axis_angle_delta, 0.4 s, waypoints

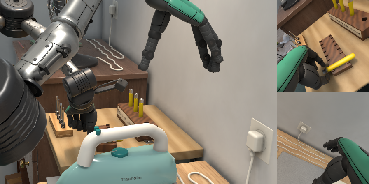R 597 -156 1140, 0 0 -100, 100 0 0, 96, tips 15 -12 123, 21 106 124, 4 106 125, -13 107 122, -28 104 102. L 493 226 836, 12 0 -99, -1 -100 0, 11, tips 15 -28 125, 15 -66 126, 7 -43 74, -10 -40 66, -21 -39 59. Base. Camera 369 -829 1311, 22 93 -30, 97 -22 4

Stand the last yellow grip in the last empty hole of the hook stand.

right position: -0.1 0.0 0.0; thumb: 0.0 0.0 0.0
left position: 0.0 0.1 -0.2; rotation: -0.65 -0.12 0.75 0.3; gripper: 0.8; thumb: 0.0 -0.3 0.0; index: 0.0 0.4 0.0; middle: 0.0 0.0 0.0; ring: 0.0 0.0 0.0; little: 0.0 0.0 0.0
base: 0.0 0.0 0.0
